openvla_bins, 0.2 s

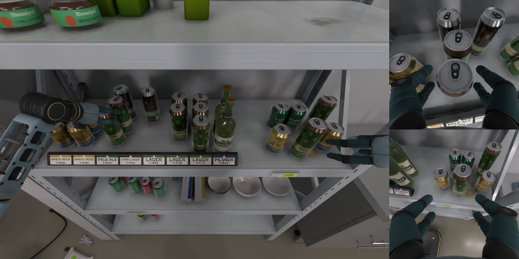R 402 46 446, -9 0 100, 99 -10 9, 75, tips 19 -46 131, 19 46 131, -19 46 131, -19 -45 131. L -330 -50 628, 13 1 99, 98 12 -13, 78, tips 18 47 131, 19 -46 131, -19 -46 131, -19 47 131. Base. Head 0 45. Camera 556, 0 -70 -71

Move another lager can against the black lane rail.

128 128 128 128 128 128 172 128 128 128 128 128 128 128 128 128 128 128 128 128 128 128 128 128 128 126 128 119 128 128 138 128 128 137 128 128 118 128 128 128 128 128 128
